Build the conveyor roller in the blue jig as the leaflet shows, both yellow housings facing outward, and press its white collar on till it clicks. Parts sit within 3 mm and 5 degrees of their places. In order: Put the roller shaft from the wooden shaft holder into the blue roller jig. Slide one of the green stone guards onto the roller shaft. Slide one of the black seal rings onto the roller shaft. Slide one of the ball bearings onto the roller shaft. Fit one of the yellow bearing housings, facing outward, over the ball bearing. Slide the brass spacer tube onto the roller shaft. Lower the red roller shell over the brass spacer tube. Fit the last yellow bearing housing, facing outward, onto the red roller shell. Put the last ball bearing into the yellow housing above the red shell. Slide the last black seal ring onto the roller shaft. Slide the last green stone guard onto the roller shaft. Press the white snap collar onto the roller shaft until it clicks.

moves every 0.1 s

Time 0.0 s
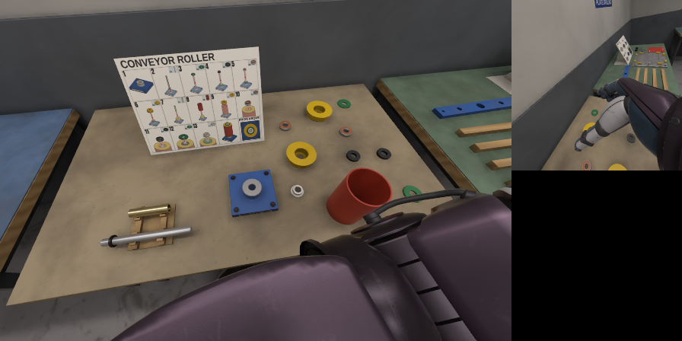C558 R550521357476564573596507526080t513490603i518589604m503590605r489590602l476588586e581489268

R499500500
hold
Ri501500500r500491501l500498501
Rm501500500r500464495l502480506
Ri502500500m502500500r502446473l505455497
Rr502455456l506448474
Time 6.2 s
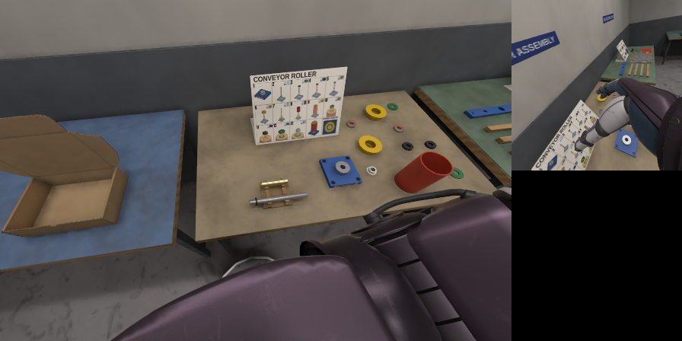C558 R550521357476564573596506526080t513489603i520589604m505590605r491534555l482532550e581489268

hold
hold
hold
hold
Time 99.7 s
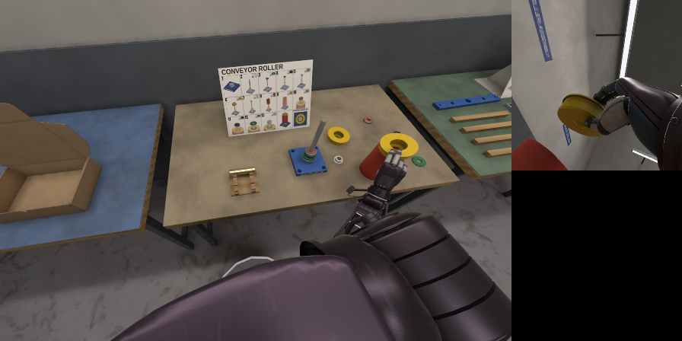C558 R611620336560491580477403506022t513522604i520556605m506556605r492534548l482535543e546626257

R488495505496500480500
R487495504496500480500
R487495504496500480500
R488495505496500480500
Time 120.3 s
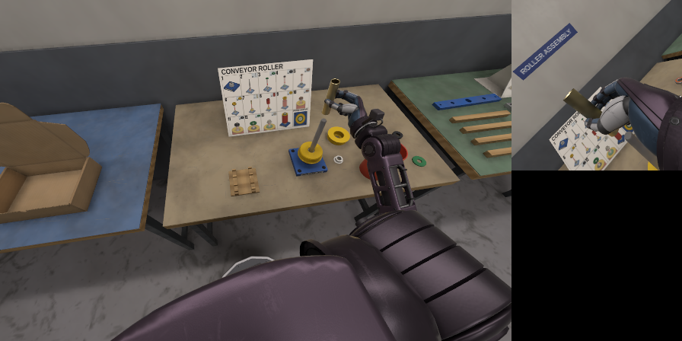C558 R557588365422504562562498578019t512522604i519554605m506554605r492535547l482535543e583610257

R507521503500502505500
R501514501
hold
hold
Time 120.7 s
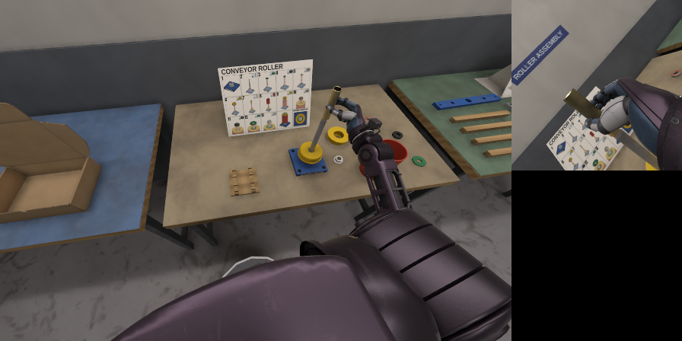C558 R560594366423500563563501577019t512522604i519554605m506554605r492535547l482535543e583610256

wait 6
R498499500
hold
hold
R498499499
hold
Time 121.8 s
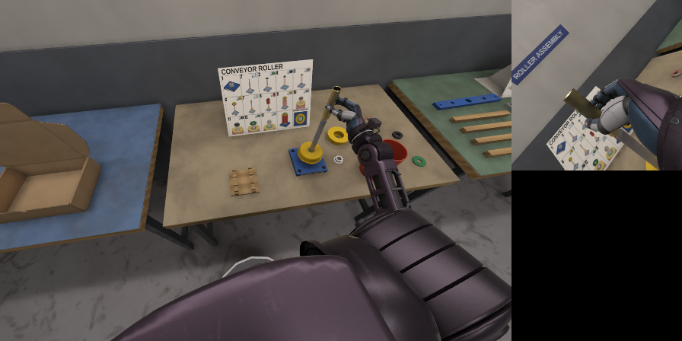C558 R559594366423501563563501577019t512522604i519554605m506554605r492535547l482535543e583610256

R499500500
R499504501
R499509501
R499511500
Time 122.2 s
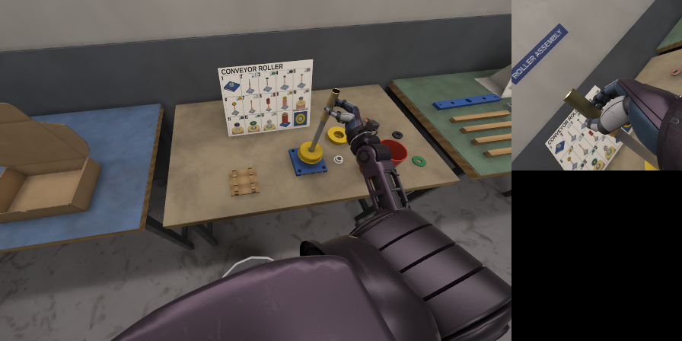C558 R559596367423500563563501577019t512522604i519554605m506554605r492535547l482535543e583610256

R499509500
R499510500
R499514500
R498525500
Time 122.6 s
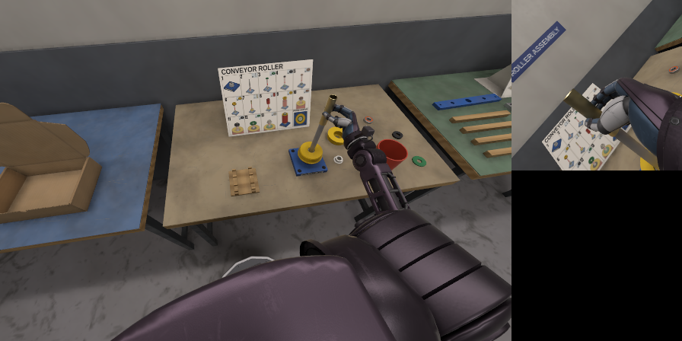C558 R559602367423500563563501577019t512522604i519554605m506554605r492535547l482535543e585609255

R499535500
R500541499
R499543499i499492498m499493498r500501500
R499545500
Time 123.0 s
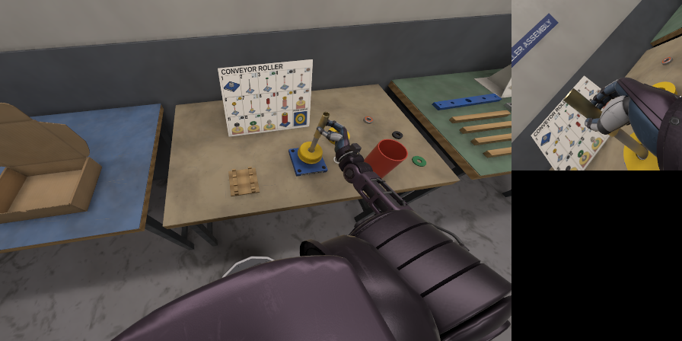C558 R559619367423500563563501577020t512522604i519554606m505554606r492536547l482535543e591603258

R499544500
R499539500
R498533500
R498524500
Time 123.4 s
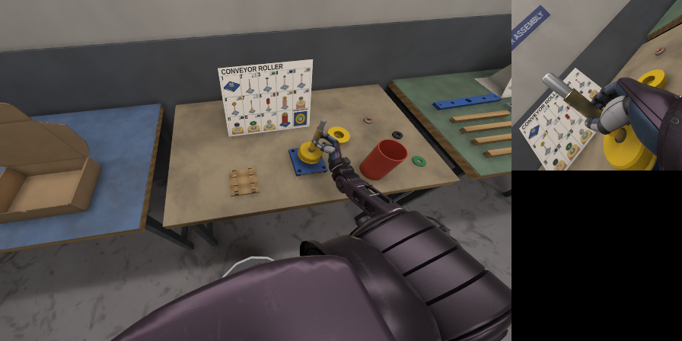C558 R559635367423500563563501577019t512522604i519554606m505554606r492536547l482535543e589603265

R499517500
R499508500
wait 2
Rt501513497i500493498m500494498
Rt500504499i500498499m500498499
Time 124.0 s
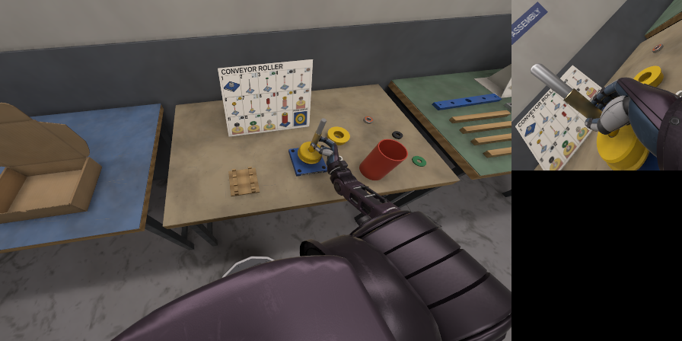C558 R559639367423500563563501577020t512522604i520554606m505554606r492536547l482535543e587604267

Rt500499500i500501500m500501500
Rt500497500i499504500m500503500
Rt500495500i499505500m500505500
Rt501492500i500510500m500510500r500499504l501498502
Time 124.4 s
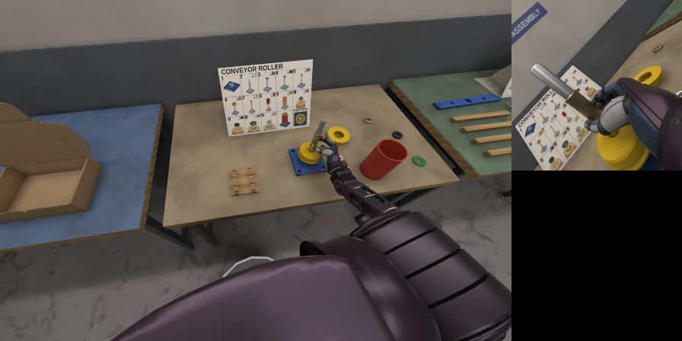C558 R559639367423500563563501577026t512519604i519557606m505557606r492536547l482535543e587604267

R499500499t501495500i500507500m500507500r500499503l501498503
Rt501498500i501504500r500498506l500499504
Rm500500499r500500503l500499503
Rt500501500r500501503
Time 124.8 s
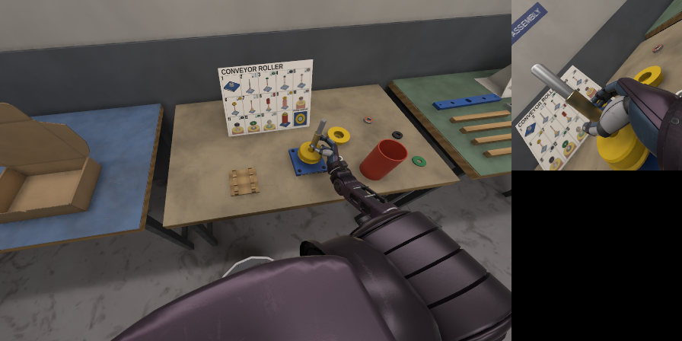C558 R559639367423500563563501577037t513514604i520564606m505564606r492534552l482533547e587604267

R500500499r500500502l500500501
R505500495l500500501
R511499490l500500501
R515499486r500500501l500500501
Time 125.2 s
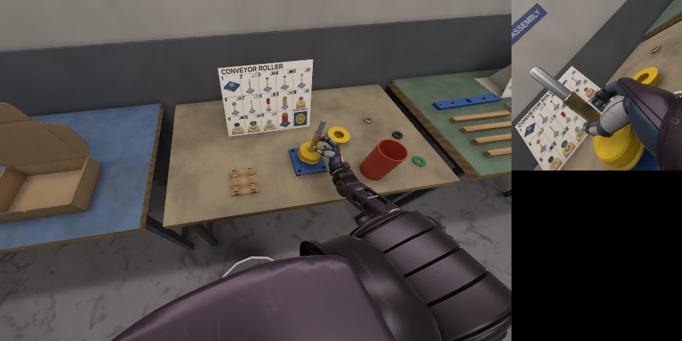C558 R562639365423501563563501577036t513515604i520564606m505563605r492534554l482533548e589603265

R517499485r500500501l500500501
R515499487l501500501
R511500490r500499501l501500501
R505499494
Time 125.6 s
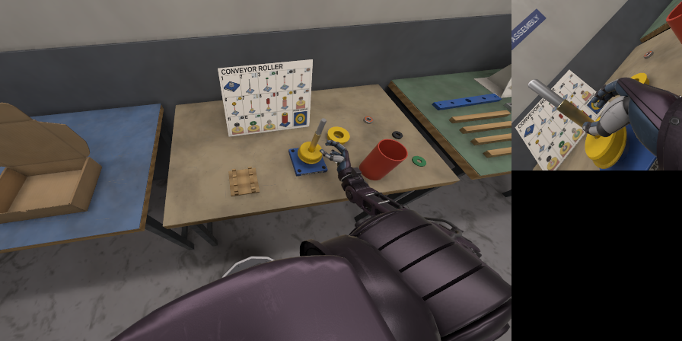C558 R568639360423501563563501577036t513515604i520564606m505563605r492534555l482533549e593600262

R501499498l500500501
hold
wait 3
R499500500
R500501500
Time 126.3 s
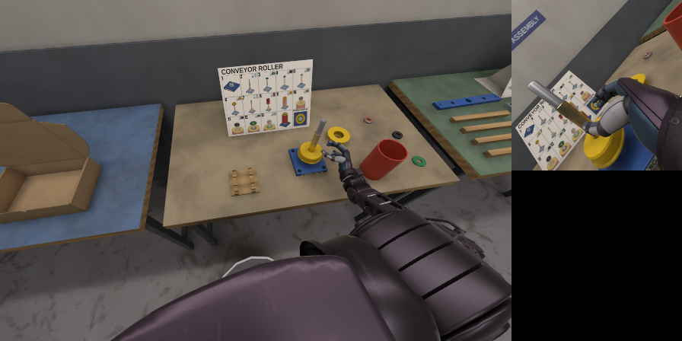C558 R569639359423500563563501577036t513515604i520564606m505563605r492534556l482533550e593599262

hold
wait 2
Rt500499500i500501500
Rt500494501i500507501m500504501r500499504l500500501
Rt500485501i499514501m500513502r499501521l501497511
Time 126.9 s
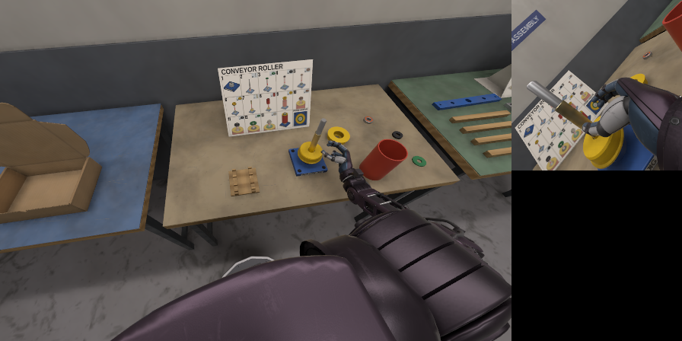C558 R569639359423500563563501577042t512512605i520568606m505565606r492533558l482533551e593599262

Rt500479499i498521499m499521501r497523542l499508532
Rt500480498i498519497m499522499r497549542l496535539
Rr499551526l493555525
Ri499505499m499507499r500533508l495548506
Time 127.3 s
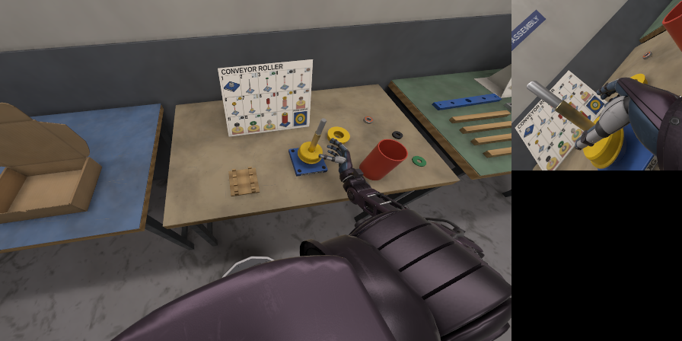C558 R569639359423500563563501577080t512490603i518589604m504588605r489578604l477571592e593599262

Rr501515499l498527494
Rr500508499
R500498498500500498500t500511501i500484501m500488500r500493498l501491504
R504496496499500494500i500485501l500489505
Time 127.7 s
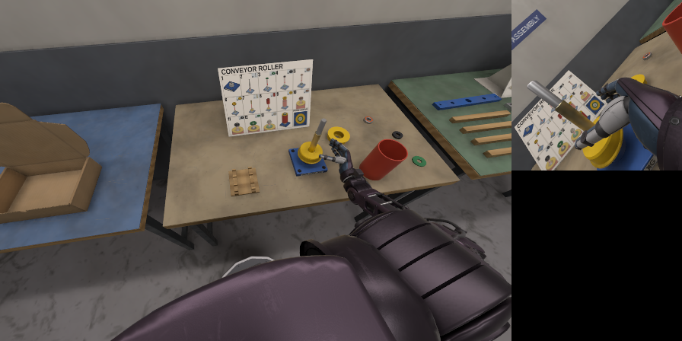C558 R570639359423502563563500577075t513495604i518581606m503584606r490583603l477581589e593599262

R509493494497500489500t500515501i500487501m500489500r500490499l500489504
R512492491495500485500t500512500i500489500m500489500r500488500l500488501
R513490490495500483500t500512500i500488500m500488500r500487500l500490500
R514490490495500482500t500511500m500488500r500488500l500497499
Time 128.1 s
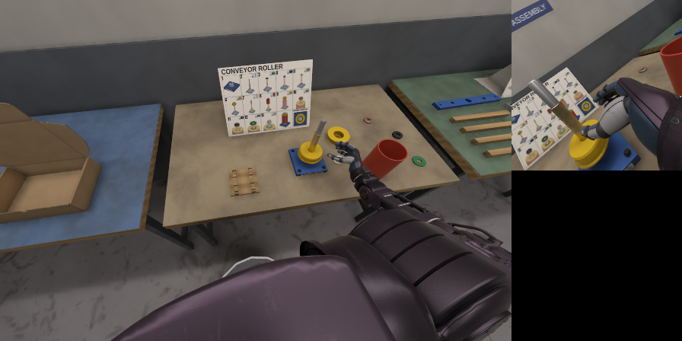C558 R575636355426523563562491578045t513510605i518566606m503569606r490568602l477566592e599593257

R514490490495501482500t500505500m500495500r500495500l500498500
R514490490495501482500t500503500i500499500m500496500r500497500
R516490491495501482500t500502500i500498500r500499500
R517491491494501481500t501513498i500493499m500495499
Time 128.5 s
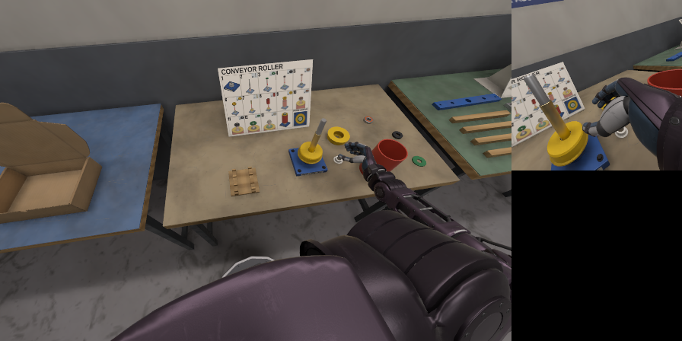C558 R583633351436547561560481578036t513514605i518562605m503564606r490564602l477565592e601589248

R519491492494501481500t500505499i500497499m500498499
R521492492495502482500t500499500i500502500m500500499
R522492492495502482500m500501501e496503486
R522492493494503482500m500501501e497502490
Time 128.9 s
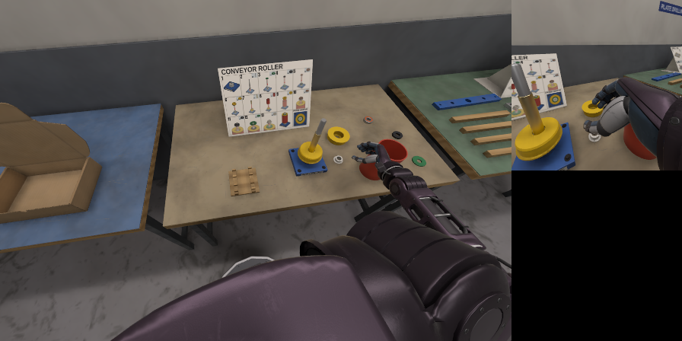C558 R593630347453567557555472579033t513516604i518562605m503563605r490564602l477565592e599591240

R523492494493503482500e498501493
R523493495493504482500e498502495
R522493496493504482500e498502498
R522492497493505483500
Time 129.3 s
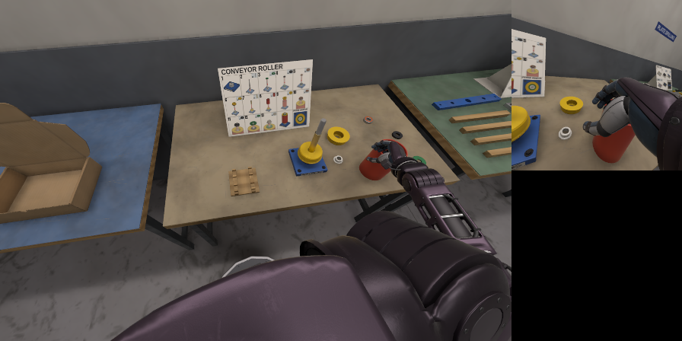C558 R604628345476582551551466579035t513516604i518563605m503563606r490564602l477565592e598592237

R522492498493505483500
R522492498493505483500
R521493499493505483500
R521493499492505484500
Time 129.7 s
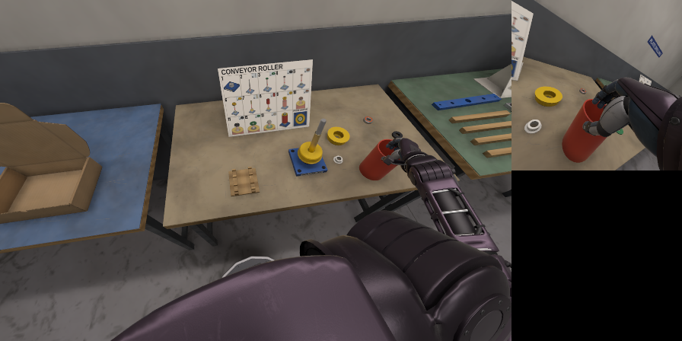C558 R614625344500590543549462579035t513516604i518563605m503563606r490564602l477565592e598593238

R518494499493505486500
R513495499495504489500
R507496499497502493500
R502498500
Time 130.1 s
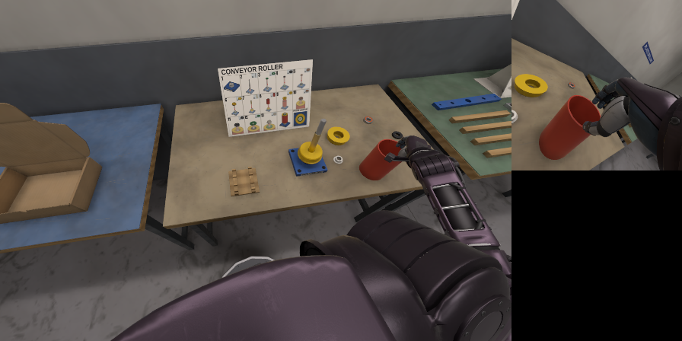C558 R620623343514592537547461579035t513516604i518563605m503563606r490564602l477565592e599592240

R500500500500500499500
hold
hold
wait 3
R499510503
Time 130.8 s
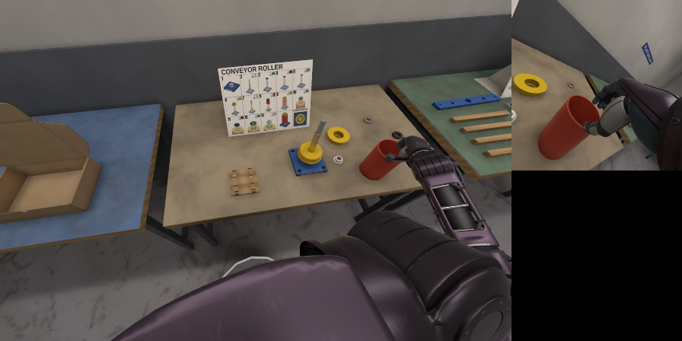C558 R620623343515592537547461579035t513516604i518563605m503563606r490564602l477565592e599592240

R500520506
R500524506
R500521504
R499518501
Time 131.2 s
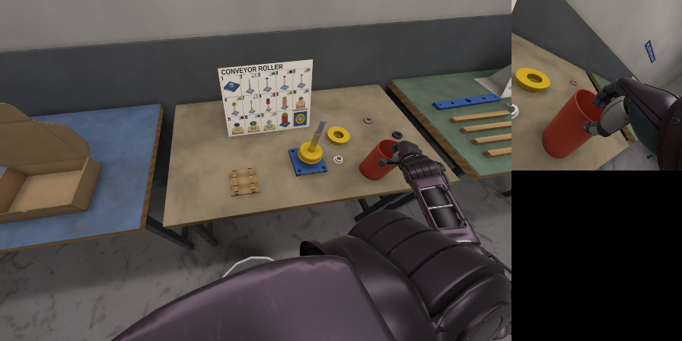C558 R621632345515592537547461579035t513516604i518563605m503563606r490564602l477565592e596596243

R499515500
R499515500
R499514500
R499514500e498504503
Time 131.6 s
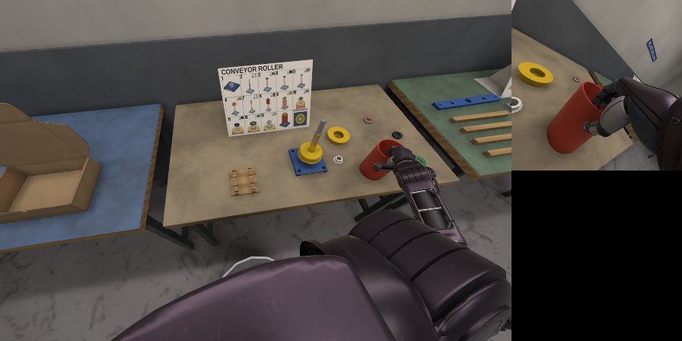C558 R621639345515592537547461579035t513516604i518563605m503563606r490564602l477565592e594599244

R499514500
R499514500
R498513500
R499509499
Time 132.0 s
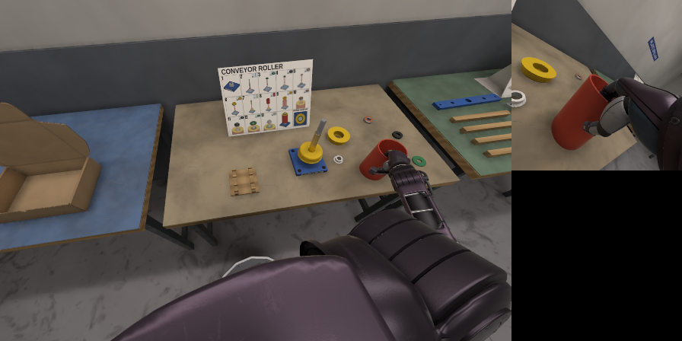C558 R621644345515592537546460579035t513516604i518563605m503563606r490564602l478567592e592601245

Rl499498500
Rl498497500
Rl498496500
Rt500505500i500495500m500494500r500495500l498498501
hold
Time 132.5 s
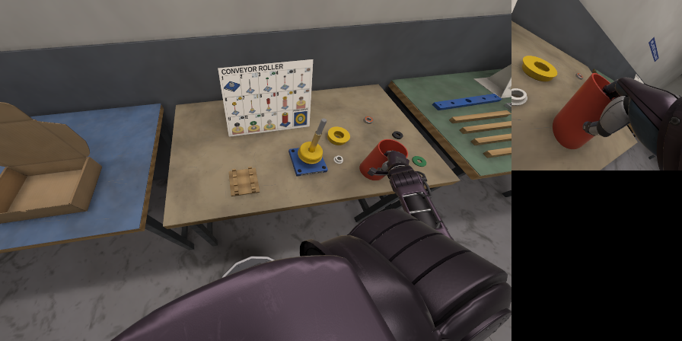C558 R621645345515592537546460580034t513516604i518562605m503562606r490563602l478567591e592601245

Rt500505500i500495500m500494500r500495500l499499501
Rt500504500i500495500m500494500r500495500l499499500
Rt500504500i500495500m500494500r500495500l499499500
Rt500504500i500495500m500494500r500495500
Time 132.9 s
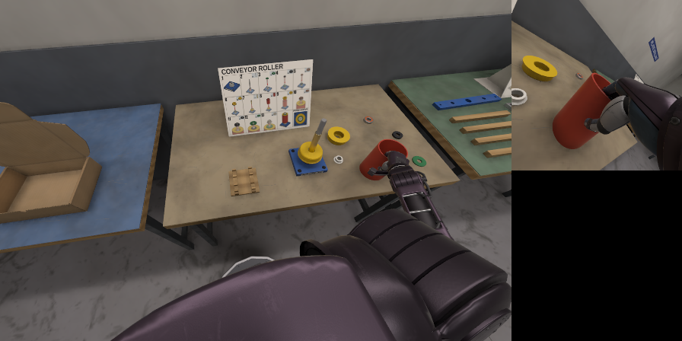C558 R621645345515592537546461580020t513522604i518555605m503554606r490556602l478569591e592602245

Rt500504500i500495500m500494499r500495500
Rt500504500i500495500m500494500r500495500
Rt500504500i500495500m500494500r500495500
Rt500504500i500498500m500495500r500495500
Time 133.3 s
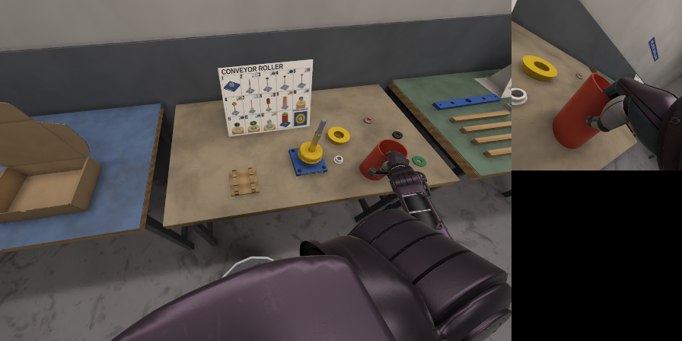C558 R621645345515592537546460579010t513526605i518550606m503547606r490550602l478570591e592602245

Rt500504500i500500499m500495500r500495500
Rt500504500i500501500r500495500
Rt500504500r500495500
Rt500505500m500499499r500500499
Rt500508497i500495498m500496498r500497499l498498501
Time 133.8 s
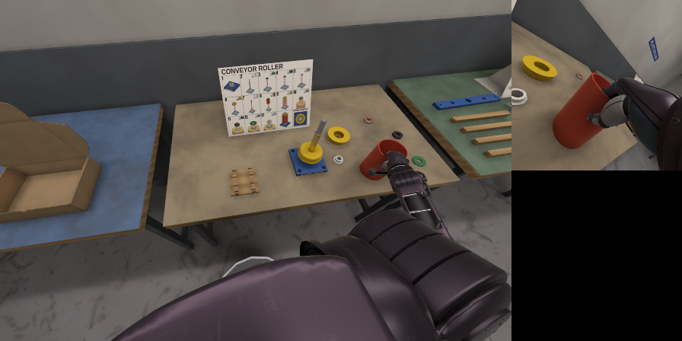C558 R621645345515592537546461579004t513531605i518551606m503544606r490547603l478570591e592602245

Rt503523489i499486494m501491495r500495498l499497501
Rt505535477i499480490m501487492r501494497l499495501
Rt506537475i499482491m501486492r501492496
Ri500484492
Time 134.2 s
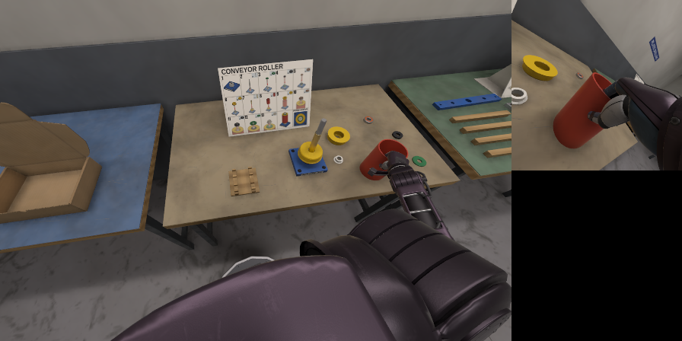C558 R621645345515592536546461580000t514534603i517546604m504543606r490546602l479569591e592601245

Rt505535477r501493497
hold
Ri501483492
hold
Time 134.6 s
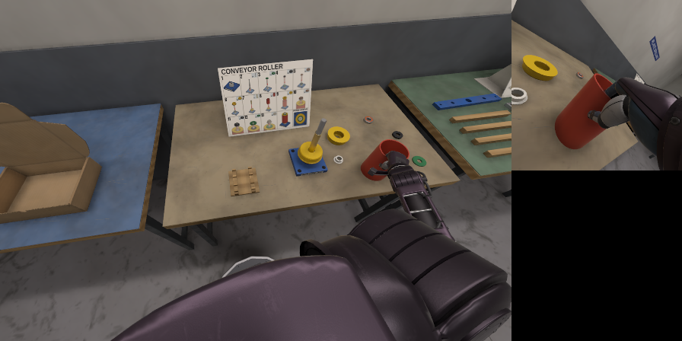C558 R621645345515592536546461580000t514535603i516547604m503542606r490545602l478566592e592601245

R499498499
R497489499
R494478500
R483465504
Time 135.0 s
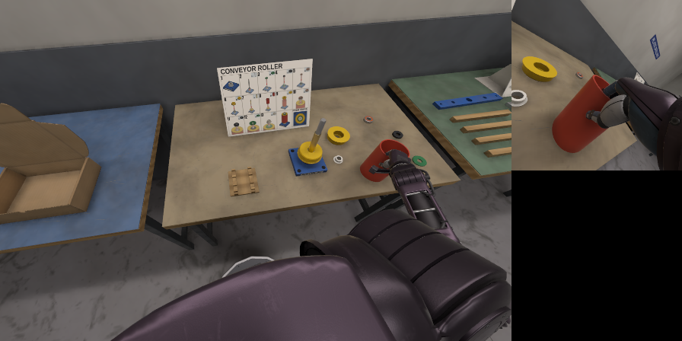C558 R619642344514593535548463580000t516532604i519546604m504540605r491543601l478566592e592600243

R470458506t501536476i498484492m501490493r500497498
R461453507
R459456508502500498500e498502509
R466466508e498502511
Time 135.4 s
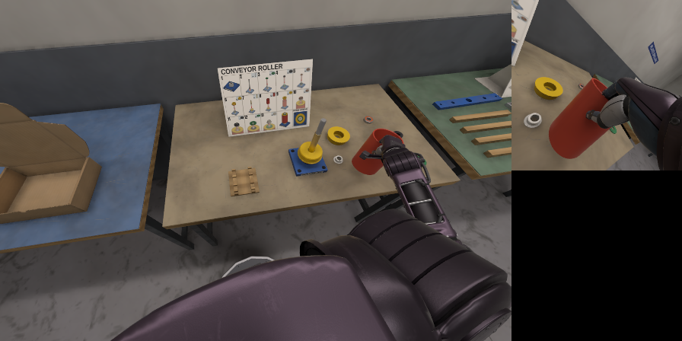C558 R605627348514593535548463580000t516533604i516546603m503540605r490543601l477565592e593600245

R476476505e499502509
R487485502e499501505
Rt499536476i501485493r500498499e500500501
R498493499
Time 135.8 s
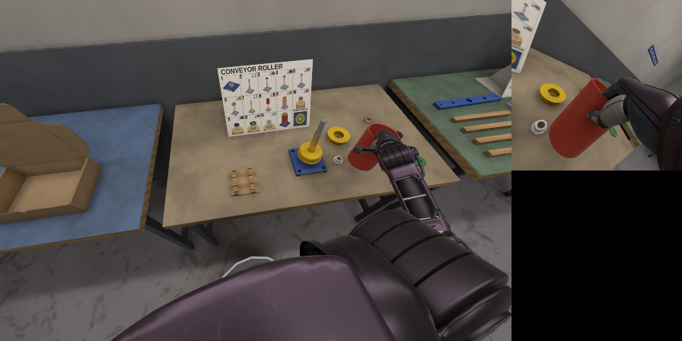C558 R600624349514593535548463580000t516533604i515546603m503540605r490543601l477565592e592601248

hold
hold
R498494498503500497500
B500499500
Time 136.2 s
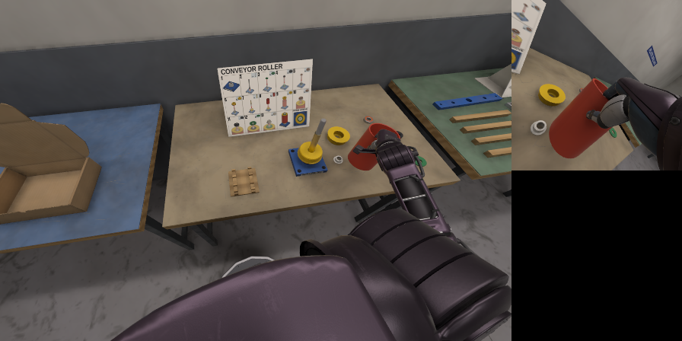C558 R600623349514592536547462579000t516533604i514546603m503540605r490543601l477565592e592601247

B499496502
Rt498536476i502484492m501490493 B497492503
B494487505
B493483507
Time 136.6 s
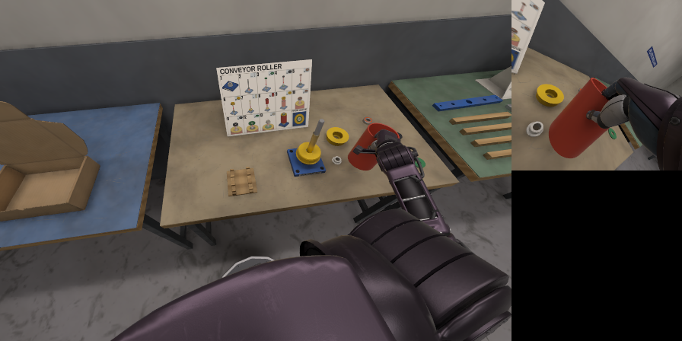C558 R601623349514592536547462579000t516533604i517546603m504541605r490544601l477565592e592601247

Rt497536476i500485494r500497499 B492478508
B490474509
B488470512
Ri498486494m500489493r501496498 B487467513
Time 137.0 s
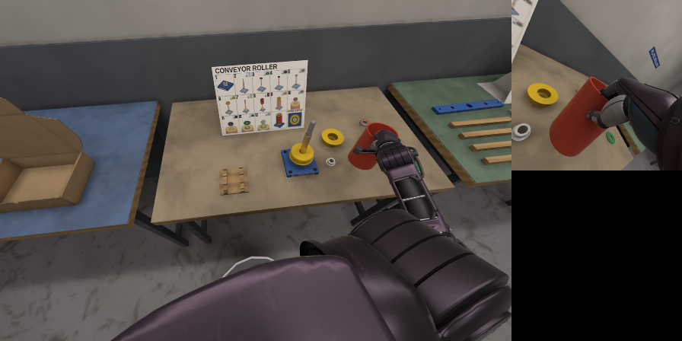C558 R601624349514592536547462579000t516533604i519546604m505541605r490545602l478566592e590601247

B486463514
B484459516
Rt498536476i501484492 B483456517
B482453518
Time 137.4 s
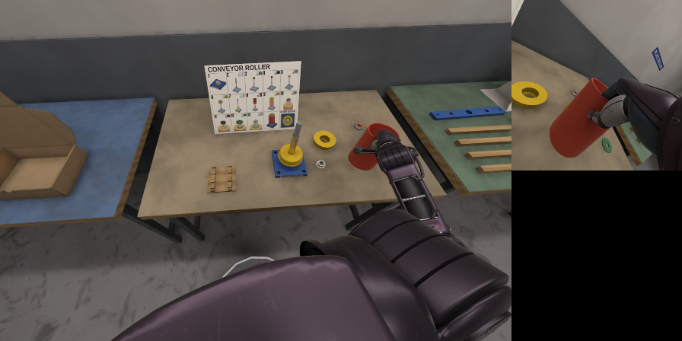C558 R600623349514592536547462579000t514533604i516546604m503541605r490544601l478565592e590601247

B482450519
R498494499502500497500t498536476i500486493l499499500 B480447520
B479445521
Rt497536476i498488495 B479443522
